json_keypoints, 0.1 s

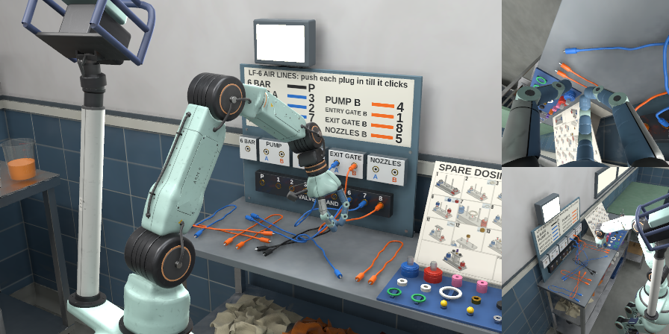R 497 -87 996, 14 -33 -93, 94 34 2, 16, tips 0 -32 146, 6 3 146, -8 4 147. Base. Camera -728 -995 1677, 67 67 -32, 70 -71 -3
{"arm": {"points": [480.0, -47.2, 1107.5, 479.8, -93.1, 995.2, 513.7, -80.7, 995.8], "thumb": [0.0, -32.3, 146.2], "index": [5.9, 3.1, 145.6], "middle": [-8.2, 3.9, 146.9]}, "base": [0.0, 0.0, 0.000]}

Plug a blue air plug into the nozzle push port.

{"arm": {"points": [486.0, -53.1, 1087.3, 468.0, -101.7, 977.7, 502.9, -100.7, 977.0], "thumb": [0.0, -32.2, 146.2], "index": [4.9, 2.7, 145.1], "middle": [-7.1, 4.1, 146.4]}, "base": [0.1, 0.0, 0.000]}
